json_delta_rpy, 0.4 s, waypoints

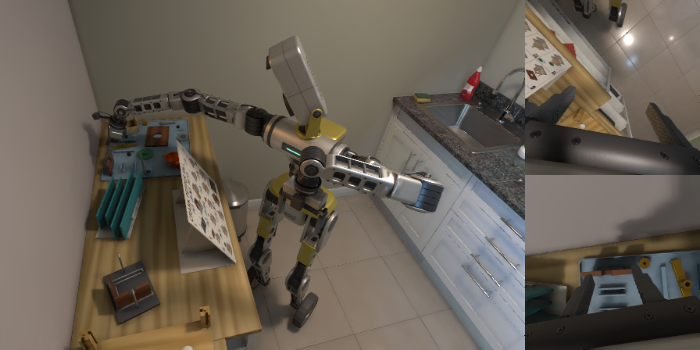R 379 -774 117, 36 -24 -90, -54 -84 1, 58. L 363 174 344, 0 0 -100, 0 100 0, 110. Base. Camera 961 422 1047, -63 -41 -66, -60 80 8

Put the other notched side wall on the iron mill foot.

{"right": {"position": {"x": -8.0, "y": -17.0, "z": -15.9}, "rotation": {"roll": -0.8, "pitch": -1.9, "yaw": -8.0}}}
